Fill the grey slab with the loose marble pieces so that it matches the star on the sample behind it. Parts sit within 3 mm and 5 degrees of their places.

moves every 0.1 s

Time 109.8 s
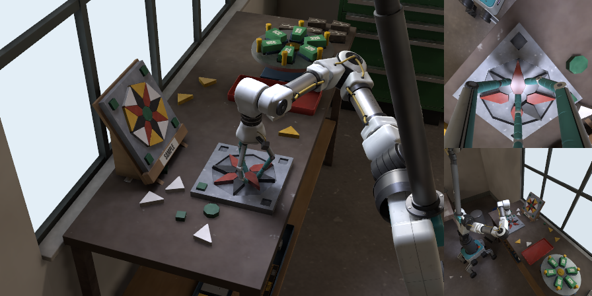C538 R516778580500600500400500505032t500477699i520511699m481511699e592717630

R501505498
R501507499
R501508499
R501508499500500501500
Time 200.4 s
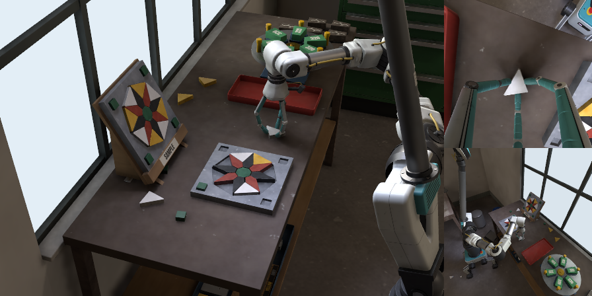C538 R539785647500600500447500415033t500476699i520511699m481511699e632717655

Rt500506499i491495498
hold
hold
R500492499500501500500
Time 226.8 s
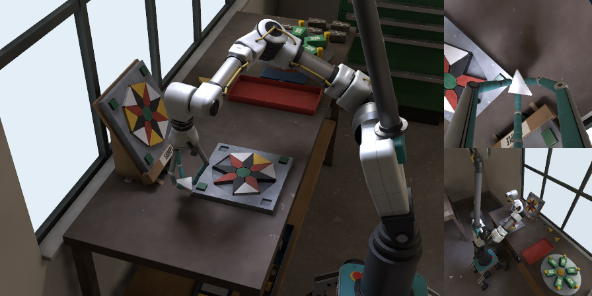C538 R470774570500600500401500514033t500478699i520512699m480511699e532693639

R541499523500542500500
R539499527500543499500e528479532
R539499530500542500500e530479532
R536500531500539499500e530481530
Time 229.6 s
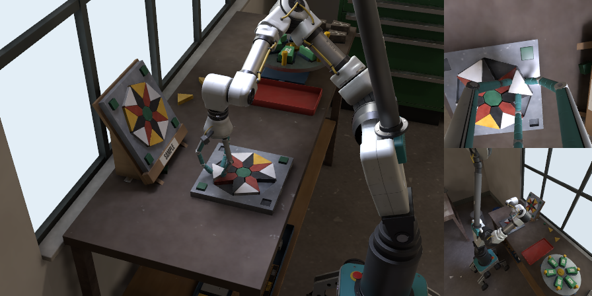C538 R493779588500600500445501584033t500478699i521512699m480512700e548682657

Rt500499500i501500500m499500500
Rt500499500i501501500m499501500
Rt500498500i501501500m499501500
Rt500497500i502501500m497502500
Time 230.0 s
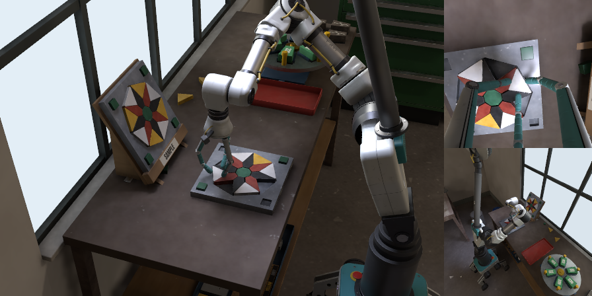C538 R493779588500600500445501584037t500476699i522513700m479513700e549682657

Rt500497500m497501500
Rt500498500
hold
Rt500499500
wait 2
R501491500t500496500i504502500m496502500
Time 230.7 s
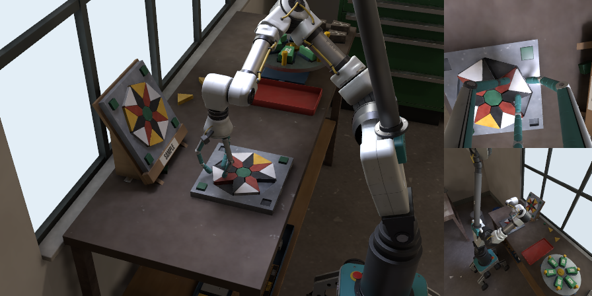C538 R493779588500600500445501584043t500472699i524514700m476514700e549682657

R501483503
R500476515t500497500
R499474529500499500500e517497518
R497480547
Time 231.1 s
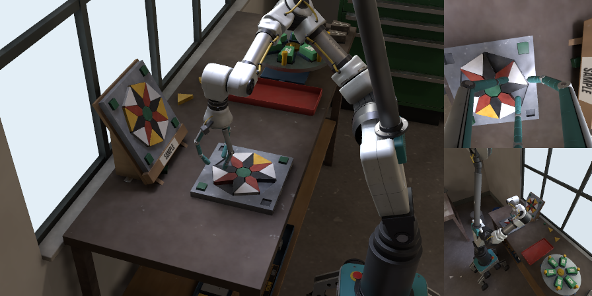C538 R493772594500600499445501584051t500468699i528516700m472516700e552681660

R496486561501498500500
R496492569501498500500
R496496573501497500500e527517541
R496498574501497500500e526518538
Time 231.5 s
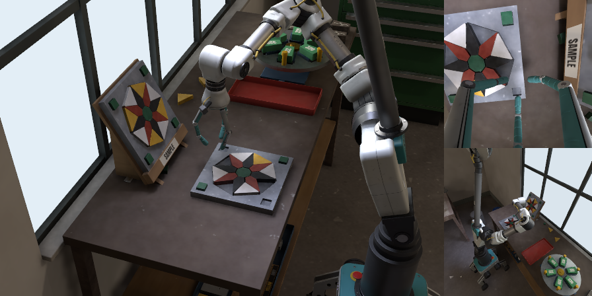C538 R491770615500600500443500582051t500468699i528516700m472516700e560684672

R495499574501497500500e525519535
R495499574501497500500e523520532
R495499573500497500500e520527532
R495499573501497500500e518533532
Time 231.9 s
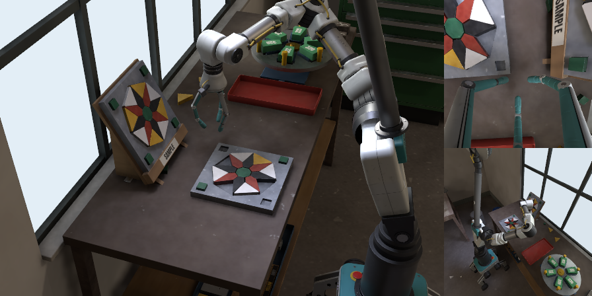C538 R489770639500600499440501580051t500468699i528516700m472516700e568690683

R495499574501497500500e517531528
R495499575501497500500e516526523
R496499574501497500500e515520518
R496499574501497500500e511517514
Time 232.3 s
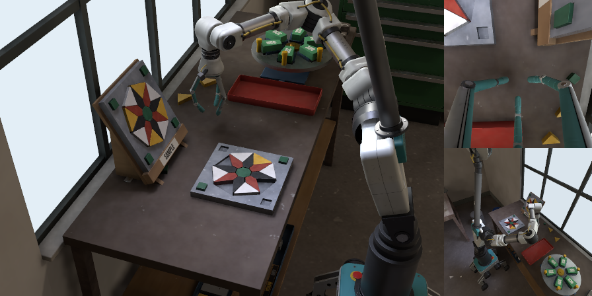C538 R487770663500600499438501578051t500468699i528516700m472516700e574698692

R496499574501497500500e510514511
R495499574501497500500
R495498574501497500500
R496498573501497500500
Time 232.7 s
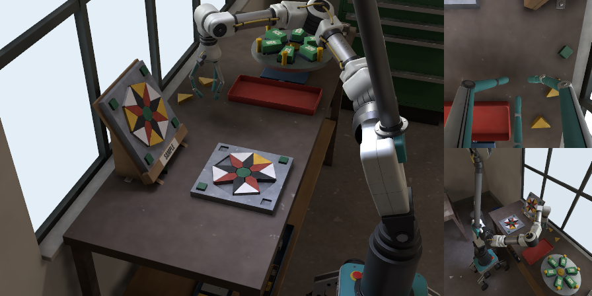C538 R484770686500600499435501576051t500468699i528516700m472516700e576703695

R496498573501497500500e494510501
R496499574501497500500e487508498
R495499574501497500500
R495500573501497501500
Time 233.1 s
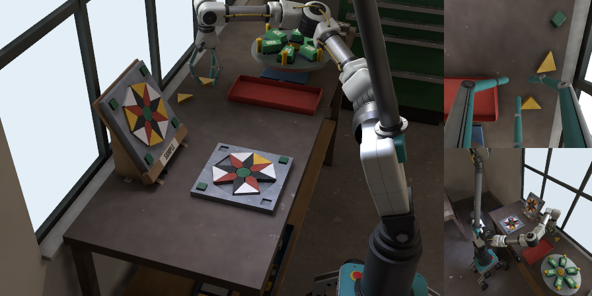C538 R482770710501600499433501574051t500468699i528516700m472516700e574705695

R496503571501497501500
R497511562
R498519550501498500500
R499525532e477517492
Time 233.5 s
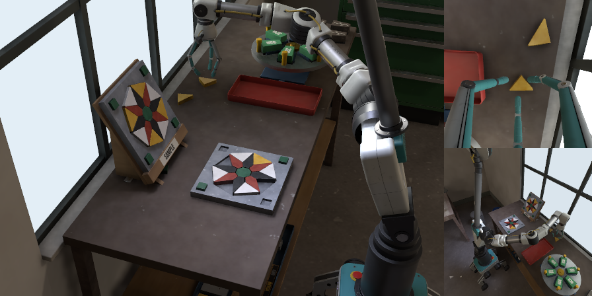C538 R481774730500600499431501572051t500468699i528516700m472516700e567710693

R500524517e486512495
R501517506e492510498
R501508500e495505498
Re495505498
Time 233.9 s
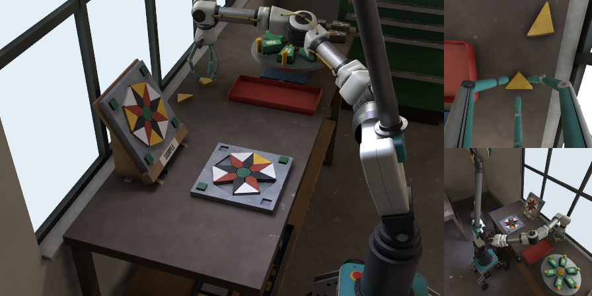C538 R481780733500600500430501572051t500468699i528516700m472516700e565712692

hold
hold
hold
R501500498
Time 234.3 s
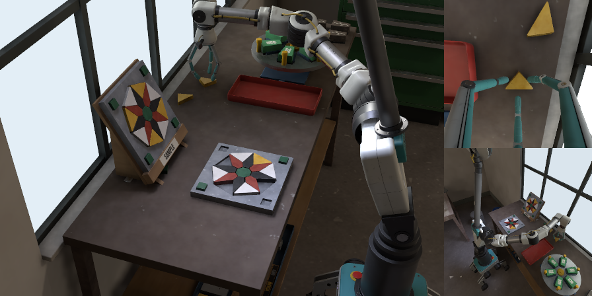C538 R480780733500600500430500572051t500468699i528516700m472516700e565712692

R500501499
R500504499
R500506498
R501509498
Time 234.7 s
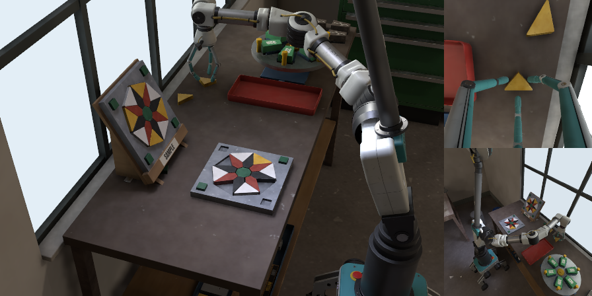C538 R480782733500600500430500572051t500468699i528516700m472516700e564713692

R501509498
R502508498
R502506498
R502503499
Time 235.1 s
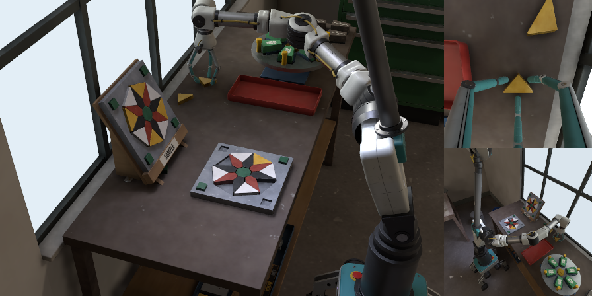C538 R480785733500600500430500572051t500468699i528516700m472516700e565714693

hold
hold
R501499498t500503500i497499500m503498500
Rt500505500i495498500m505497500
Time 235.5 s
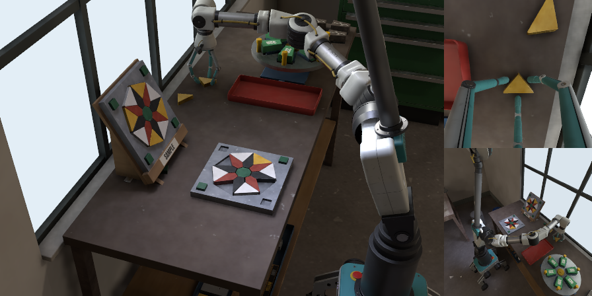C538 R480785733500600500430500572047t500470699i526515700m474515700e565714693

Rt500505500i495497500m505497500
Rt500505500i495497500m505497500
Rt500505500i495497500m505497500
Rt500505500i495497500m505497500
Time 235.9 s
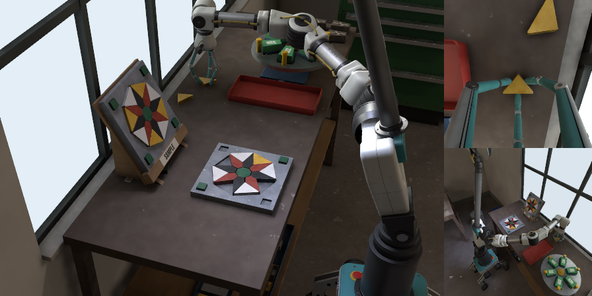C538 R480785733500600500430500572035t500477700i521512700m480512700e565714693

Rt500501500i497499499m503499499
Rt500505498i492496497m508496497
Rt500507497i490494496m510494496
Rt500507498
Rm509495497
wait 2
R502492498
R502485497500499500500
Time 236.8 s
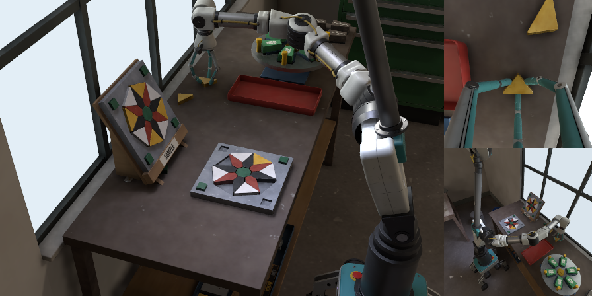C538 R480786733500600500430500572033t500477699i520511699m480511699e565714693

R503475490500497500500
R504469480500494500500
R506471462500490500500e515487504
R508477446500487500500e523487508
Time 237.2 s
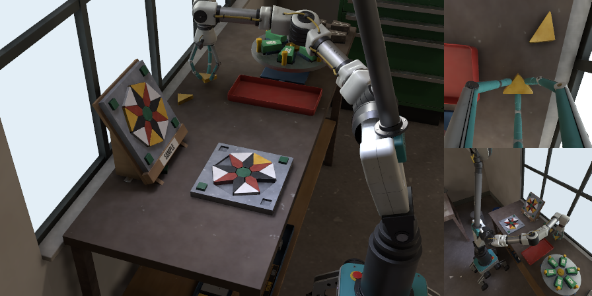C538 R481778728500600500427500568033t500477699i520511699m480511699e567711694

R510486434500485500500e524491510
R511492428500484500500e522493508
R511496425500483500500e518495506
R511497424500482500500e512497504
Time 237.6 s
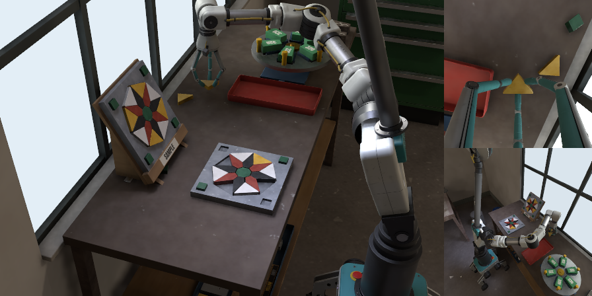C538 R483775710500600500418500557033t500477699i520511699m480511699e576708697

R511499424499481500500e507497502
R510499425499481499500e501497499
R510498425499481499500e499495497
R511498424499481499500e494494495
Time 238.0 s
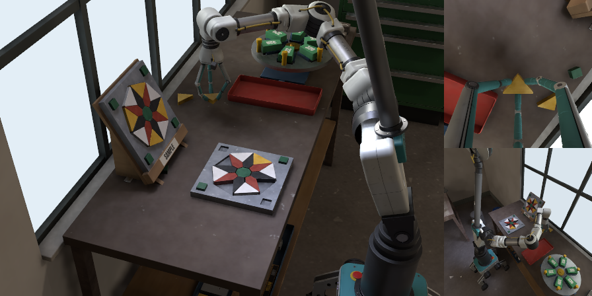C538 R487775684500600501407500536033t500477699i520511699m480511699e578706697

R511498425499480500500e492493494
R511498425499480500500e489492492
R511498425499480500500
R510499425499480500500
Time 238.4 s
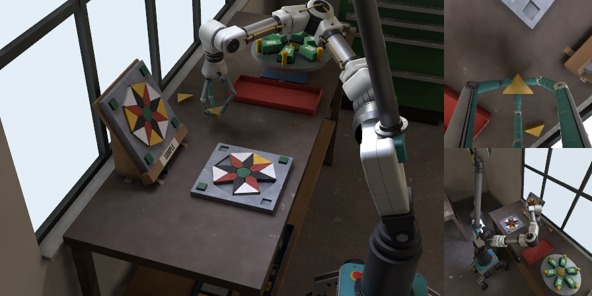C538 R490774660500600500401500515033t500477699i520511699m480511699e575703695

R510499425499481500500
R510499425500481500500e476489482
R510499425500481500500e474487479
R510499425500482500500e471486475
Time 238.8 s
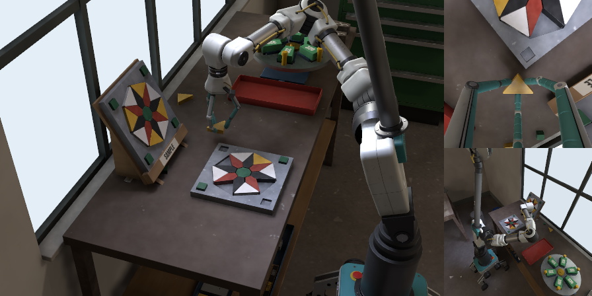C538 R493775637500600501400500494033t500477699i520511699m480511699e568699689

R511499425499483499500e471489475
R511499428499484499500e470490473
R509500435499486500500e473491474
R508501444499488500500
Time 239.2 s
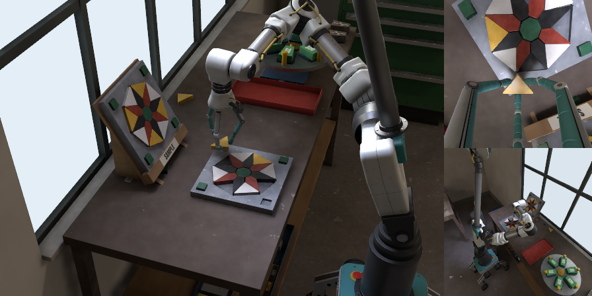C538 R496775617500600501402501478033t500477699i520511699m480511699e559695680

R506503458499491500500
R505505471499494500500
R503504484
R502502492
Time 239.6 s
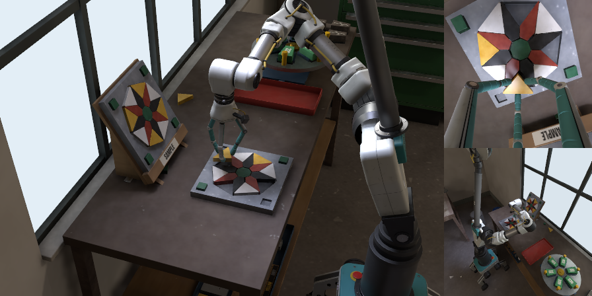C538 R498776604500600500405500469033t500477699i520511699m480511699e554693675

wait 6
R500499499
hold
hold
hold
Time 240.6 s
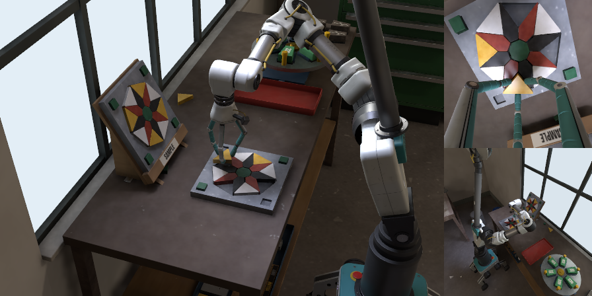C538 R497777603500600500405500468033t500477699i520511699m480511699e554694675

hold
Ri491496498m509494497
R500500498
R500502498
R501503498
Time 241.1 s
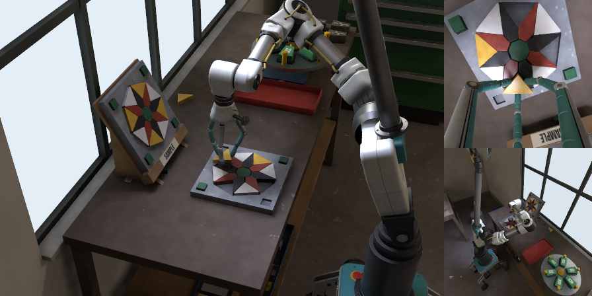C538 R497777603500600500405500468033t500477699i520512700m480511699e554694675

R502505498
R503505498
hold
hold
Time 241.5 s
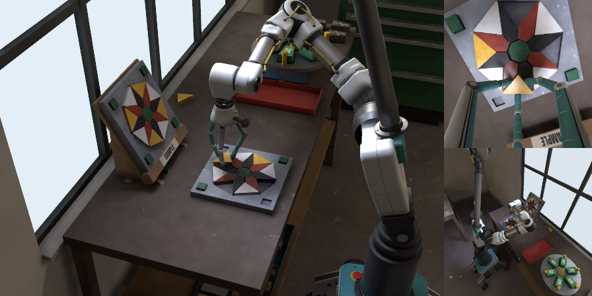C538 R498779603500600500405500468033t500477699i520512700m480511699e553695675

hold
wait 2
Rt500505499i494496498m507496498
Rt500502500i498499500m502499500
Rt500499500i500501500m499500500
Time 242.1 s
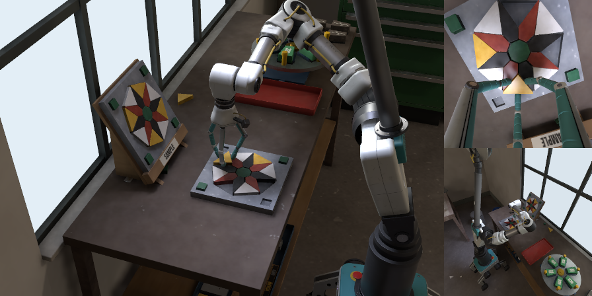C538 R498779603500600500405500468034t500477699i520512700m480511700e553695675

Rt500499500i501501500m499501500
Rt500498500i502501500m499501500
Rt500497500i503501500m498501500
Rm497502500
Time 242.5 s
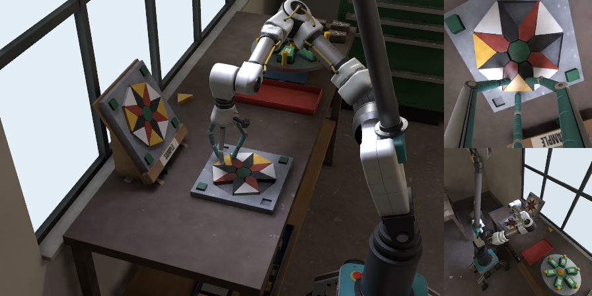C538 R498779603500600500405500468039t500474699i523513700m478512700e553695675

Rt500498500
hold
hold
R500491499t500498500i502501499m498501499
R499483503501499500500t500496500i504502499m497502499
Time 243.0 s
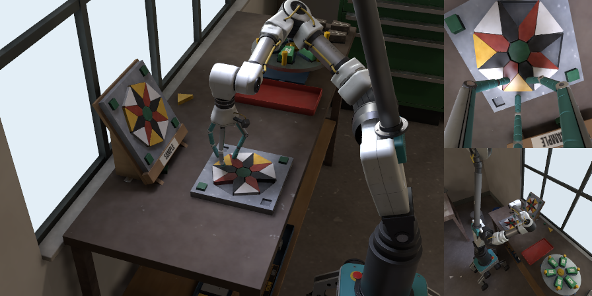C538 R498779603500600500405500468044t500471699i524514700m475514700e553695675

R495477514501496500500i503502500m497502500e509495505
R490476529500493500500
R484482546500490500500
R479488557500487500500
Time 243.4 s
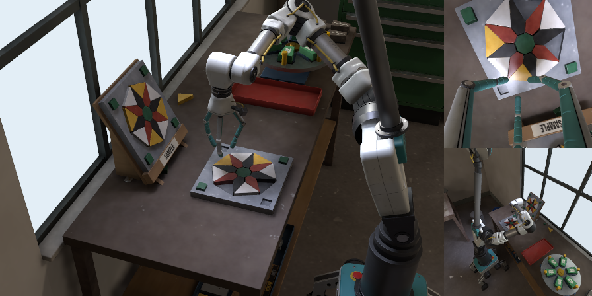C538 R495772610500600500407500463051t500468699i528516700m472516699e557694678

R476494565500485500500e515520524
R475496568501483500500e512519520
R475498569501482500500e510519518
R475498569501481500500e508516514
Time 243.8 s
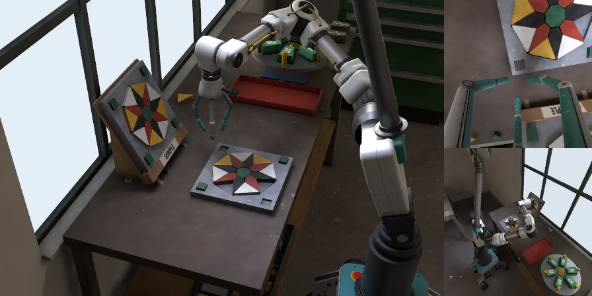C538 R487771631501600499415500447051t500468699i527516700m472516700e561700685

R475498569501481501500
R475499568501481501500
R474499569501481501500
R474499568501480500500e495515503
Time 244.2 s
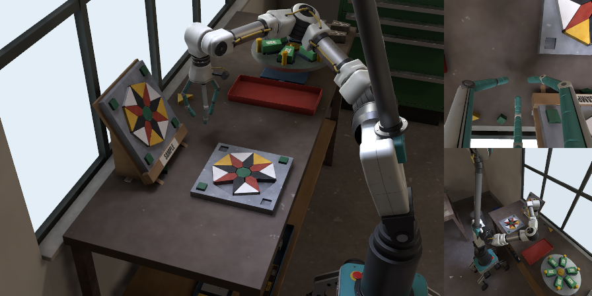C538 R478771653500600499428500431051t500468699i527516700m472516700e563705688

R475498569501480500500e493512500
R475499568501480500500e489510496
R475499569501481500500e485511493
R475499568501482501500e479512490
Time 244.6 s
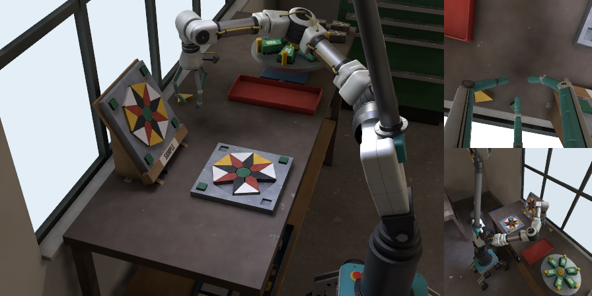C538 R470771675501600499444500417051t500468699i527516700m472516700e560708688

R475501568501482501500e473512485
R475504566501483501500e467512479
R479510559501485501500
R484517547501487501500
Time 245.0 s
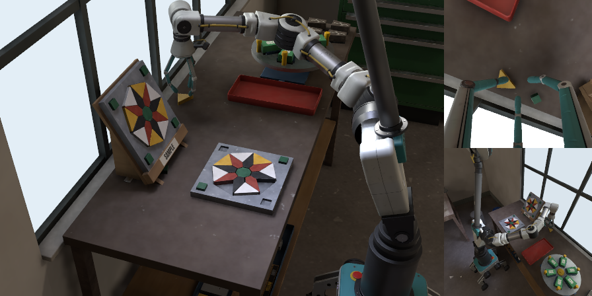C538 R461772696501600499460499408051t500468699i527516700m472516700e552711683

R490522530501490501500
R495523515501493500500
R499516505
hold
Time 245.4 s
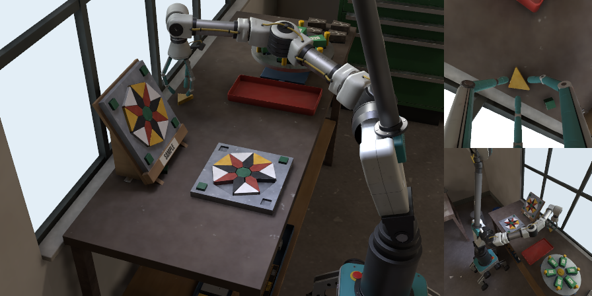C538 R458779704501600499469499405051t500468699i527516700m472516700e548716680

R501502499501499501500
hold
hold
hold
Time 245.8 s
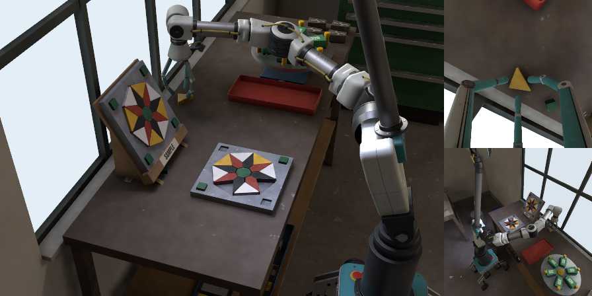C538 R458780704500600500470500405051t500468699i527516700m472516700e548716681

hold
hold
R503498498
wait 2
R502498498
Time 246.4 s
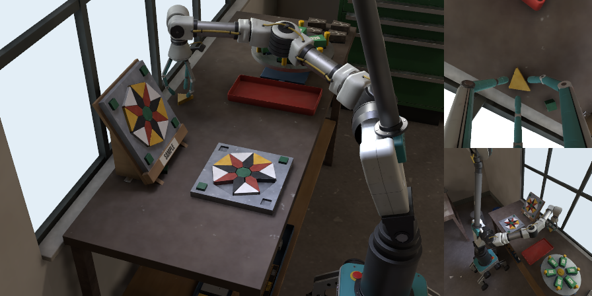C538 R458780704500600500470500405051t500468699i527516700m472516700e549716681

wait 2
R502500498
R502501498
R502504498
R501507499
R501509499
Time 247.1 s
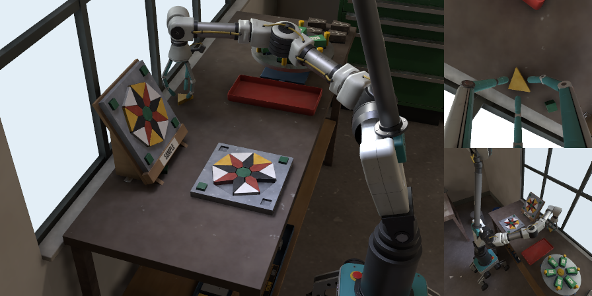C538 R458782704500600500470500405051t500468699i527516700m472516700e549716682

R501509498
R501508498
R502506498
hold
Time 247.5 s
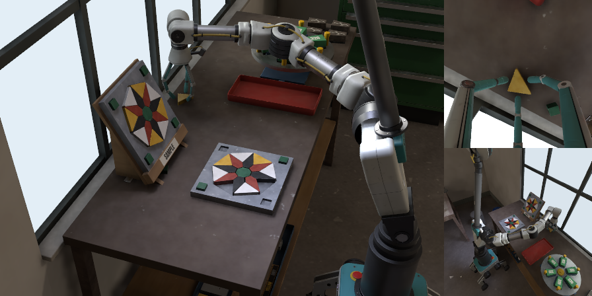C538 R458785704500600500470500405051t500468699i527516700m472516700e549718682

hold
hold
Rt500502500i497498500m502499500
Rt500505500i496497500m504498500
Ri496497500m504498500
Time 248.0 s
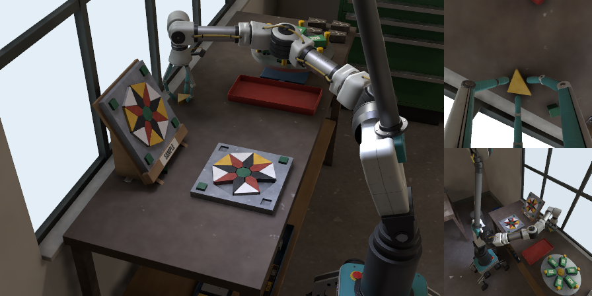C538 R458785704500600500470500405046t500471699i525514700m474515699e549718682

Rt500504500i496497500m504497500
Rt500504500i495498500m504497500
Rt500504500i495498500m504498500
Rt500504500i495498500m504498500
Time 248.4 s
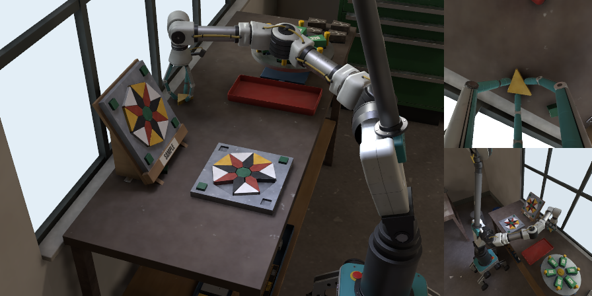C538 R458785704500600500470500405036t500476699i520512700m479512700e549718682

Rt500502500i496497499m504498499
Rt500506498i491494497m509495497
hold
hold
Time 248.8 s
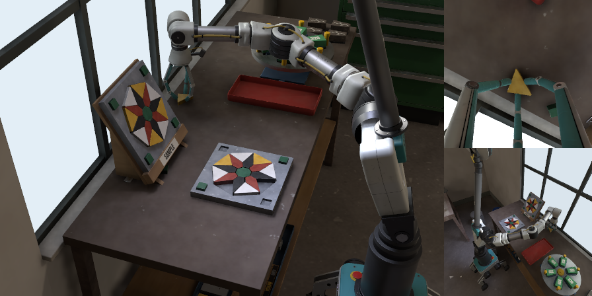C538 R458785704500600500470500405033t500476699i520511700m480511699e549718682

hold
R501492498
R502485497500501500500
R505475489500504500500
R511469479500508500500e507484502
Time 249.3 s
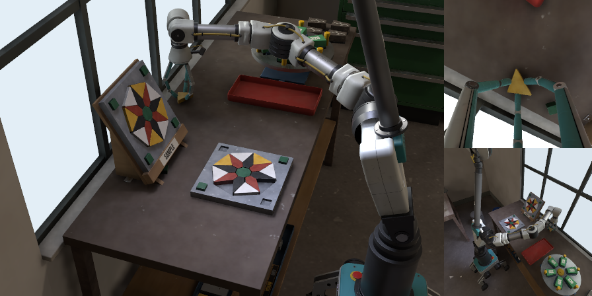C538 R458782703500600500469500405033t500476699i520511700m480511699e549717682

R519471462500513500500
R526477447500516500500
R531487437500519500500
R534493431500521500500e526490516
